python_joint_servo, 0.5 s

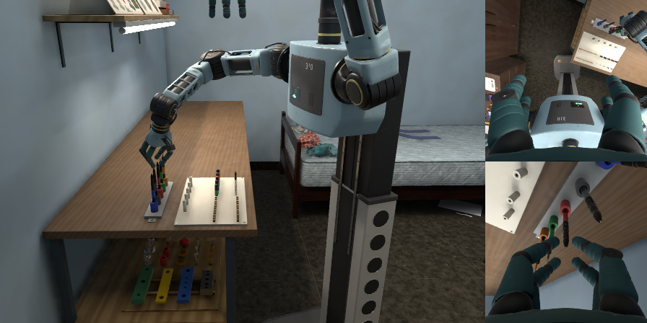R joints 85 53 -106 98 -117 81 -150, 508 -331 141, 15 -35 -92, 93 37 1, 17, tips 18 -17 132, 19 17 131, -19 17 131, -19 -17 131. L joints 162 6 -120 68 -19 107 -37, 348 17 620, 0 0 -100, 0 -100 0, 112, tips 19 66 131, 19 -66 131, -19 -66 131, -19 66 131. Torso joints 788. Base. Camera 635 983 614, -30 -89 -35, -95 32 0
right.servo_j([1.491, 0.933, -1.842, 1.718, -2.037, 1.421, -2.622])
right.gripper.move(0.017)
right.move_thumb(0.018, -0.017, 0.132)
right.move_index(0.019, 0.017, 0.131)
right.move_middle(-0.019, 0.017, 0.131)
right.move_ring(-0.019, -0.017, 0.131)
left.servo_j([2.831, 0.098, -2.088, 1.180, -0.332, 1.871, -0.646])
left.gripper.move(0.112)
left.move_thumb(0.019, 0.066, 0.131)
left.move_index(0.019, -0.066, 0.131)
left.move_middle(-0.019, -0.066, 0.131)
left.move_ring(-0.019, 0.066, 0.131)
torso.move(0.788)
base.move(0.000, 0.000, 0.000)

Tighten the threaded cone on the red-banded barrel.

right.servo_j([1.500, 0.978, -1.857, 1.774, -2.081, 1.355, -2.783])
right.gripper.move(0.018)
right.move_middle(-0.019, 0.016, 0.131)
right.move_ring(-0.019, -0.016, 0.131)
